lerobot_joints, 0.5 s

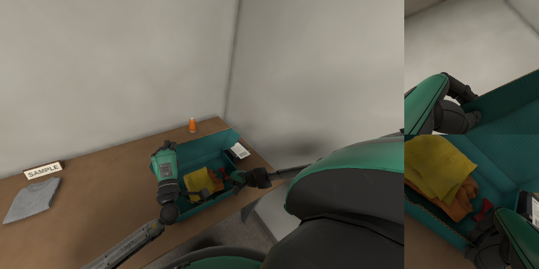R joints 24 82 -78 117 12 -35 76, 294 -324 48, -13 -1 -99, 99 4 -13, 0, tips 16 39 124, 21 53 125, 4 52 124, -12 51 122, -28 49 108. L joints 29 22 -79 107 -75 -66 103, 439 -87 318, 89 -29 -34, -36 0 -93, 0, tips 17 -41 124, 26 -54 125, 7 -52 125, -10 -43 56, -22 -41 51. Torso joints 421. Base. Head -26 41. Camera 78 -37 689, 67 -33 -66, -43 -90 0
{"right_j1.pos": 24.4, "right_j2.pos": 81.5, "right_j3.pos": -78.1, "right_j4.pos": 116.8, "right_j5.pos": 11.7, "right_j6.pos": -34.7, "right_j7.pos": 76.4, "right_grip.pos": 0, "right_thumb_x.pos": 15.8, "right_thumb_y.pos": 39.5, "right_thumb_z.pos": 123.8, "right_index_x.pos": 20.7, "right_index_y.pos": 52.8, "right_index_z.pos": 125.2, "right_middle_x.pos": 3.9, "right_middle_y.pos": 52.4, "right_middle_z.pos": 124.5, "right_ring_x.pos": -12.0, "right_ring_y.pos": 51.2, "right_ring_z.pos": 121.5, "right_little_x.pos": -28.0, "right_little_y.pos": 48.6, "right_little_z.pos": 108.3, "left_j1.pos": 29.3, "left_j2.pos": 21.9, "left_j3.pos": -79.2, "left_j4.pos": 107.4, "left_j5.pos": -75.4, "left_j6.pos": -65.6, "left_j7.pos": 102.8, "left_grip.pos": 0, "left_thumb_x.pos": 16.8, "left_thumb_y.pos": -40.7, "left_thumb_z.pos": 123.7, "left_index_x.pos": 26.3, "left_index_y.pos": -54.1, "left_index_z.pos": 125.5, "left_middle_x.pos": 6.6, "left_middle_y.pos": -51.6, "left_middle_z.pos": 125.3, "left_ring_x.pos": -10.0, "left_ring_y.pos": -42.7, "left_ring_z.pos": 56.0, "left_little_x.pos": -21.8, "left_little_y.pos": -41.4, "left_little_z.pos": 50.8, "t1.pos": 421.3, "forward.pos": 0.0, "left.pos": 0.0, "turn_left.pos": 0.0, "pan.pos": -25.7, "tilt.pos": 41.2}

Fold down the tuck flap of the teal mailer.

{"right_j1.pos": 24.4, "right_j2.pos": 81.5, "right_j3.pos": -78.1, "right_j4.pos": 116.8, "right_j5.pos": 11.8, "right_j6.pos": -35.0, "right_j7.pos": 76.5, "right_grip.pos": 0, "right_thumb_x.pos": 17.2, "right_thumb_y.pos": 57.8, "right_thumb_z.pos": 116.5, "right_index_x.pos": 19.7, "right_index_y.pos": 43.5, "right_index_z.pos": 121.3, "right_middle_x.pos": 4.7, "right_middle_y.pos": 47.6, "right_middle_z.pos": 122.4, "right_ring_x.pos": -12.3, "right_ring_y.pos": 48.1, "right_ring_z.pos": 119.9, "right_little_x.pos": -27.3, "right_little_y.pos": 47.6, "right_little_z.pos": 108.1, "left_j1.pos": 30.2, "left_j2.pos": 21.2, "left_j3.pos": -82.1, "left_j4.pos": 101.3, "left_j5.pos": -86.6, "left_j6.pos": -68.2, "left_j7.pos": 110.0, "left_grip.pos": 0, "left_thumb_x.pos": 12.1, "left_thumb_y.pos": -70.5, "left_thumb_z.pos": 108.1, "left_index_x.pos": 19.3, "left_index_y.pos": -35.2, "left_index_z.pos": 116.8, "left_middle_x.pos": 4.9, "left_middle_y.pos": -35.8, "left_middle_z.pos": 115.4, "left_ring_x.pos": -10.5, "left_ring_y.pos": -42.2, "left_ring_z.pos": 56.6, "left_little_x.pos": -21.4, "left_little_y.pos": -41.4, "left_little_z.pos": 50.8, "t1.pos": 421.3, "forward.pos": 0.0, "left.pos": -0.1, "turn_left.pos": 0.0, "pan.pos": -25.8, "tilt.pos": 41.2}
